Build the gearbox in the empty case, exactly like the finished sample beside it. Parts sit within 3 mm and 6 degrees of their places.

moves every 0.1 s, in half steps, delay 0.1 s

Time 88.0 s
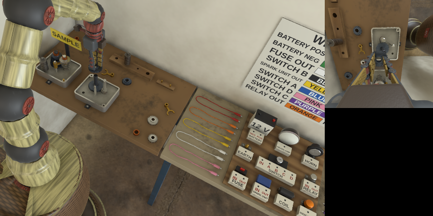C554 R467747480500600501459501409025e442616399

R501514489
R501504496
hold
hold
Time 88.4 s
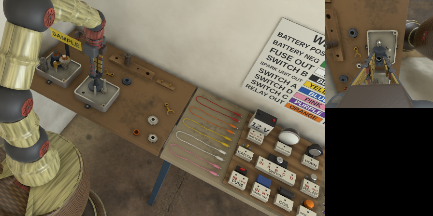C554 R468750478500600500459500409025e442616399

hold
hold
hold
R499502498
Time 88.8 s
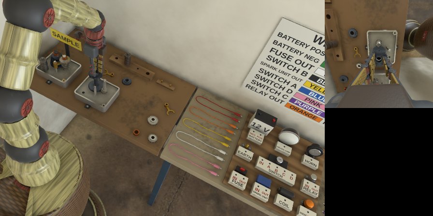C554 R468750478500600500459500409025e442616399

R499510498500502500500
R499516496
R501516497
R501516496
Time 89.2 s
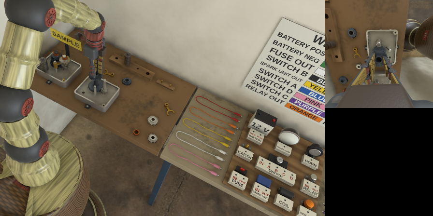C554 R467753478500600500458500409025e442617401

R501516496
R501516497
R501516497
R499516498
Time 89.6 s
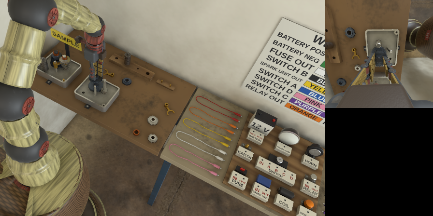C554 R467757478500600500458500409025e443619403

R499518498
R501524497
R501528497
R501528497
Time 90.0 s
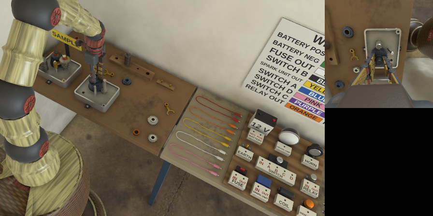C554 R467763478500600500458500409025e444620405

R501522497
R501518496
R499512496
R499506498
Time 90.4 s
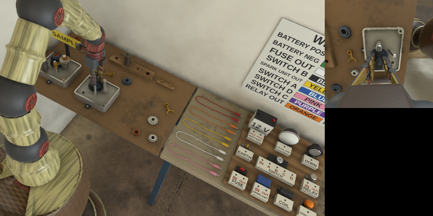C554 R467768478500600500458500409025e445623409

hold
R501498497
hold
R501500497500500500510
R501500497500500500508
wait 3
